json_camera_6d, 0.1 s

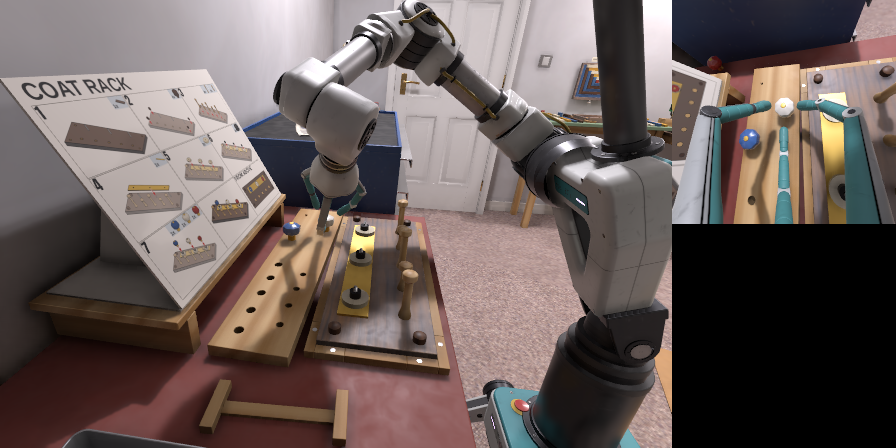R -20 -20 742, -11 41 91, 71 67 -21, 45, tips 0 -29 199, 25 15 199, -25 14 199. Base. Camera 362, 3 -91 -42
{"arm": {"position": [-0.020, -0.020, 0.742], "rotation": [0.698, -0.619, 0.361, 0.708, 0.673, -0.215], "gripper": 0.045, "thumb": [0.000, -0.029, 0.199], "index": [0.025, 0.015, 0.199], "middle": [-0.025, 0.014, 0.199]}, "base": [0.000, 0.000, 0.000]}

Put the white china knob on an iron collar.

{"arm": {"position": [-0.020, -0.026, 0.745], "rotation": [0.473, -0.719, 0.509, 0.876, 0.447, -0.182], "gripper": 0.045, "thumb": [0.000, -0.029, 0.199], "index": [0.025, 0.015, 0.199], "middle": [-0.026, 0.014, 0.199]}, "base": [0.000, 0.000, 0.000]}
